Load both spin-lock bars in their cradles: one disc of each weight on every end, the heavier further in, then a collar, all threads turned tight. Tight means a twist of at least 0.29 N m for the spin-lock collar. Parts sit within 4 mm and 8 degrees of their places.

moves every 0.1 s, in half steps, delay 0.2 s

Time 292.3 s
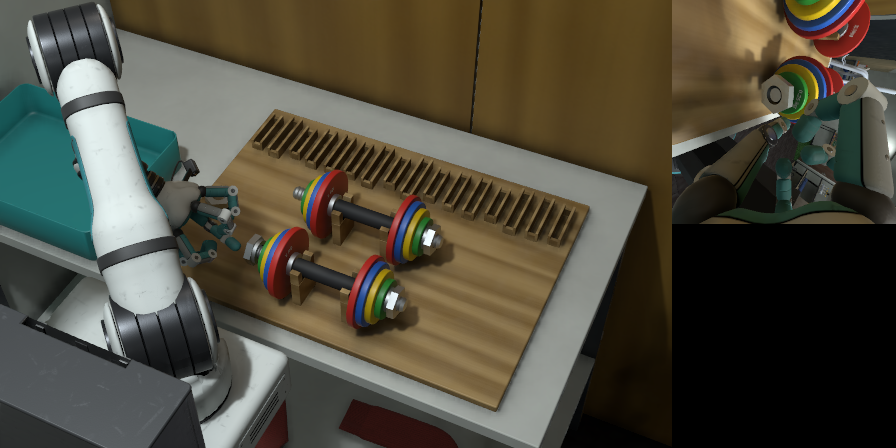C547 R446808531578558479516448416020t500500647i526492608m516522608r484522608l475492608e415683497

hold
hold
hold
R520498539
R539498573
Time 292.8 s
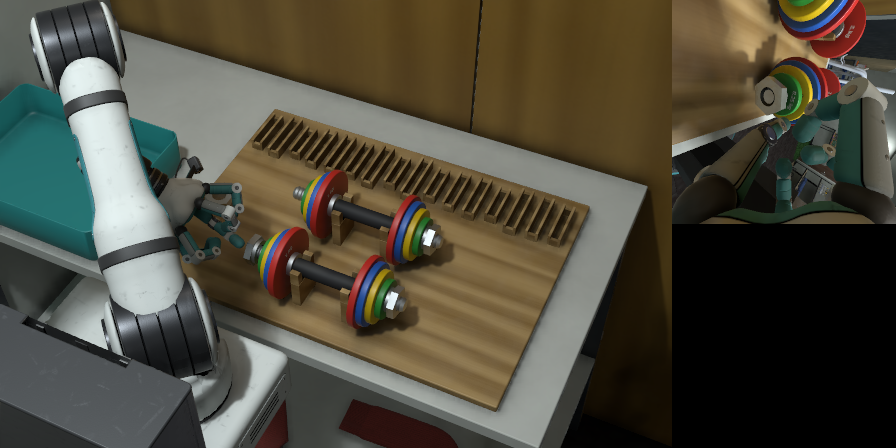C547 R448807531578558479516447416020t500500647i526492608m516522608r484522608l475492608e416682497

R537510546
R522518495
R499512463
R485504452
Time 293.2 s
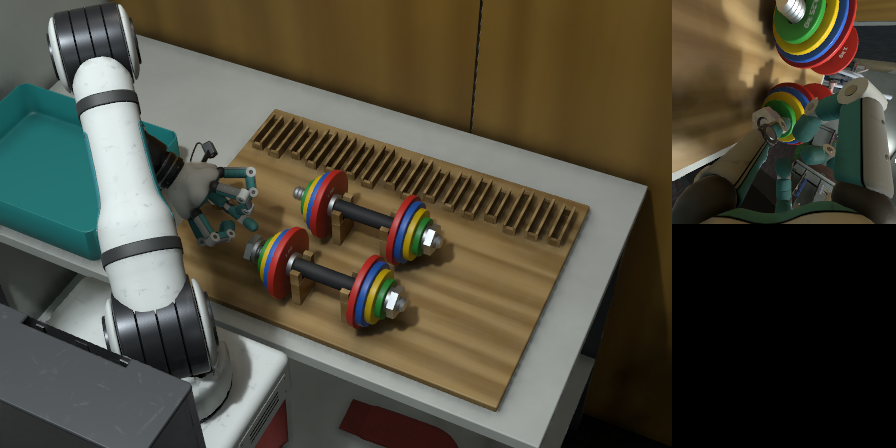C547 R454808541578558478516447417020t500500647i526492608m516522608r484522608l475492608e420686501

R480518448
R484532459
R493544474
R496546486t500494503
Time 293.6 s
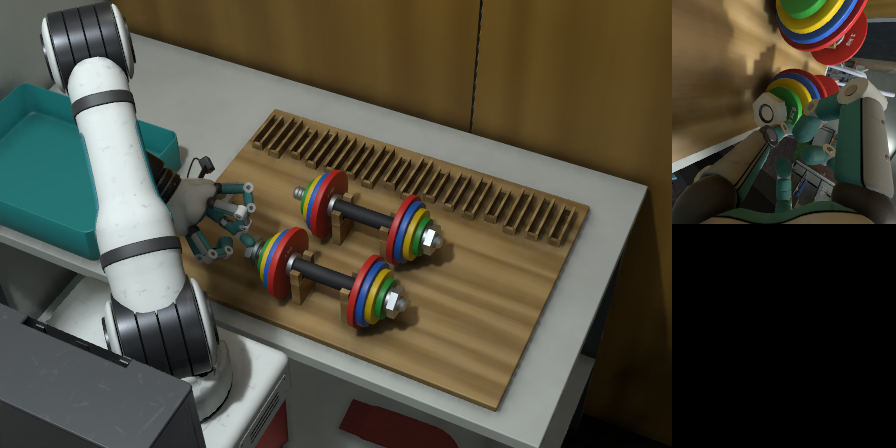C547 R452810533579558479516448416023t500505644i526492608m516522608r484522608l475492608e418685499

R488538490
R478516492t500491505
R481464505t500492504
R494420526t500499501
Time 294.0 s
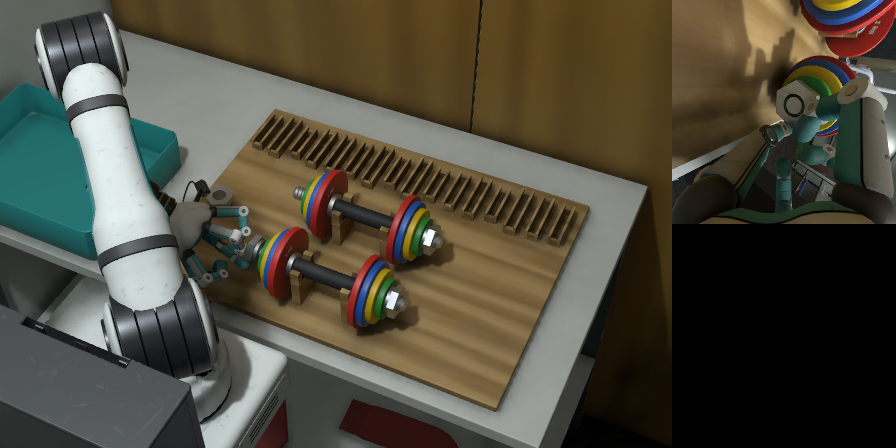C547 R449819529579558479516447417022t500503645i526492608m516522608r484522608l475492608e414690502

R525430554t500502499
R550466569
R545498539t500502499
R525516495
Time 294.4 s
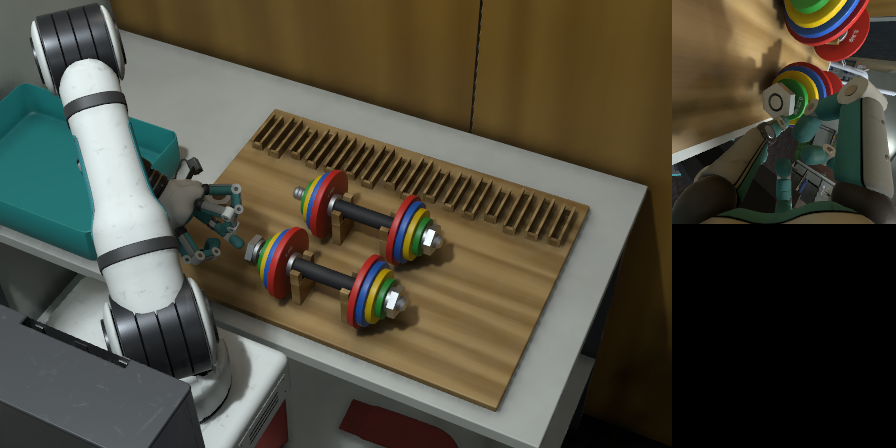C547 R448808535578558479517448416021t500498648i526492608m516522608r484522608l475492608e417684499

R502514463
R485506452
R480518448
R486532457t500495503
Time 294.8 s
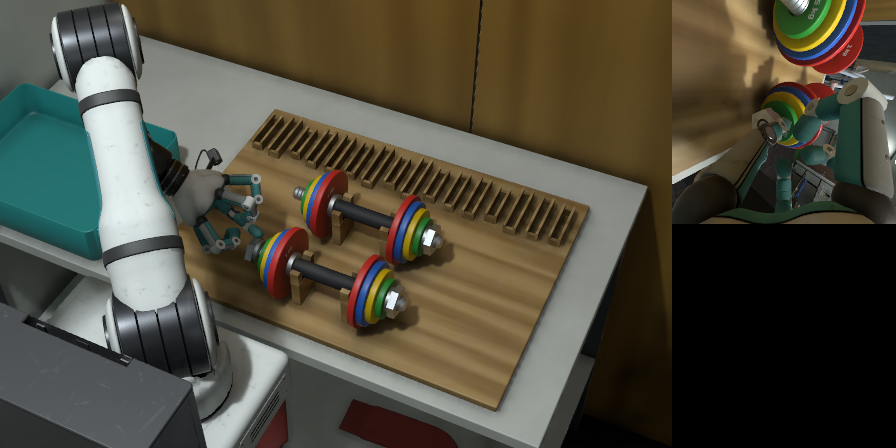C547 R455809538579558479516448416021t500501646i526492608m516522608r484522608l475492608e420685500

R491544472
R494548485t500493504
R488538490
R478514492t500492505
